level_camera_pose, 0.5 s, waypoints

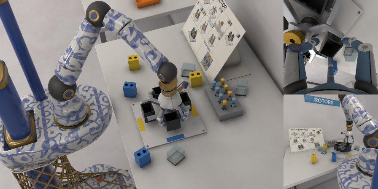R -32 1359 1133, 0 100 -1, 25 -1 -97, 69, tips 0 -42 147, 38 21 146, -37 21 146. Base. Camera 2358, -8 73 68, 99 11 0
R492840533500600499525499403069t500500500i500500500m500500500 B500500500

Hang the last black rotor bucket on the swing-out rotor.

R492833533500600499525499403063t500504499i495498500m505498500
